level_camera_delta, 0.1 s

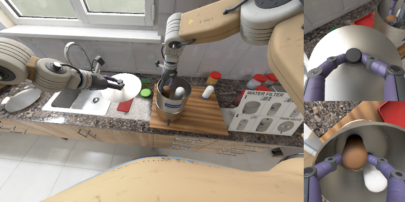R 85 428 393, 0 100 0, 71 0 70, 41, tips 0 -28 145, 0 29 146. L -150 337 343, 47 67 58, 77 0 -63, 20, tips 0 17 145, 0 -19 145. Base. Head -7 54. Camera 708, 0 81 58, 100 0 0

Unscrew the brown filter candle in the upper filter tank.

R500500500500468500486t500504499i500494499 L500500500500500500485t500471485i500541476 B500500500
